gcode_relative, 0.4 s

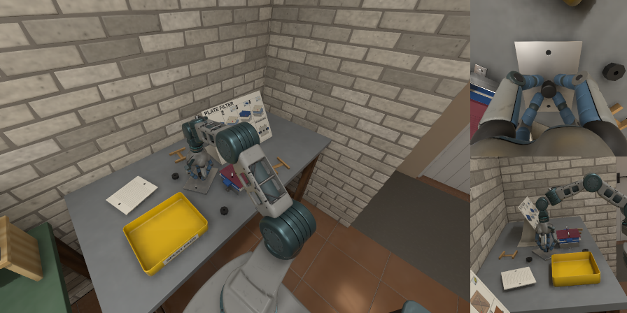R 570 -199 42, 1 0 -100, 97 -25 1, 31, tips 0 -26 159, 28 0 160, 0 23 158, -28 0 160. Base. Camera 1 105 705, 55 -51 -66, -69 -73 0

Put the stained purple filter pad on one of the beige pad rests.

G91 G1 X0.4 Y-0.1 Z-0.5 A0.0 B0.0 C0.0 S160.4
M100 (thumb) 0.0 -38.8 -4.9
M100 (index) 52.5 0.0 -20.8
M100 (middle) 0.0 46.1 -4.9
M100 (ring) -52.4 0.0 -20.9
